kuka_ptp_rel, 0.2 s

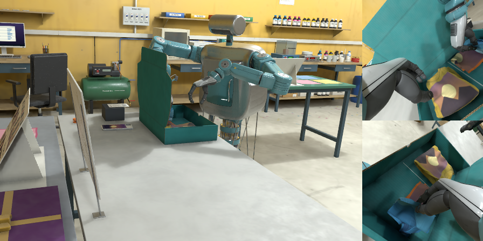R joints 112 20 -122 89 106 -51 -5, 495 -87 76, -16 -37 -92, 36 84 -40, 0, tips 14 37 126, 21 53 126, 3 50 126. L joints 78 54 -66 125 51 -68 46, 509 153 179, 16 -8 -98, -89 42 -18, 38, tips 15 -20 124, 21 -73 125, 4 -73 125. Torso joints 278. Base. Camera 1841 1336 568, -69 -67 -27, -70 71 5

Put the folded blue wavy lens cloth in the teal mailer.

R: PTP_REL {A1 -1.40, A2 -2.84, A3 0.09, A4 -3.24, A5 0.26, A6 -1.10, A7 -0.09}
R: GRIP(0.5)
L: GRIP(37.7)
